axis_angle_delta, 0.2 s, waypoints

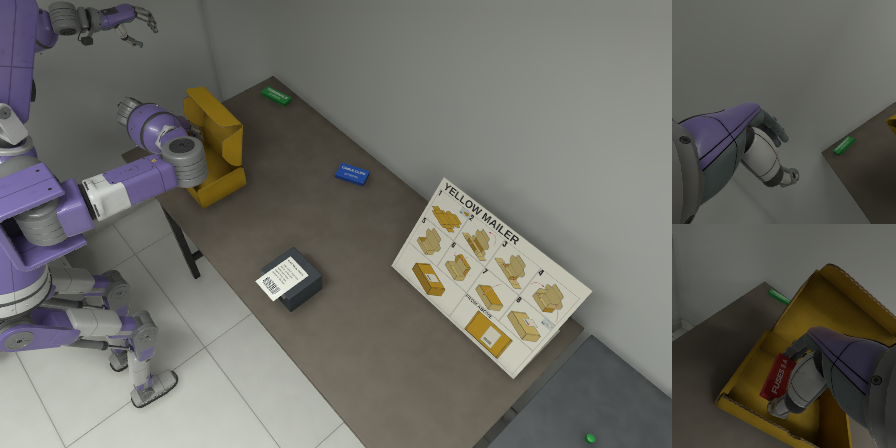R 476 91 905, 0 0 -100, 100 -3 0, 71, tips 14 8 124, 21 95 127, 4 93 125, -12 93 121. L 555 329 1121, 50 -4 -87, -86 7 -50, 45, tips 15 -17 124, 21 -77 125, 4 -77 126, -13 -77 121. Base. Camera 114 -1058 2026, 38 45 -81, 76 -65 0

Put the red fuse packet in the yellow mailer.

right position: 2.3 0.0 -1.9; rotation: 0.00 0.00 -1.00 0.5; gripper: 5.6; thumb: -0.1 1.0 -0.1; index: 0.0 -0.1 0.0; middle: 0.0 -0.7 0.0; ring: 0.0 -0.3 0.0
left position: 0.0 0.0 0.0; gripper: 4.5; thumb: 0.0 0.1 0.0; index: 0.0 0.1 0.0; middle: 0.0 0.1 0.0; ring: 0.0 -0.1 0.0
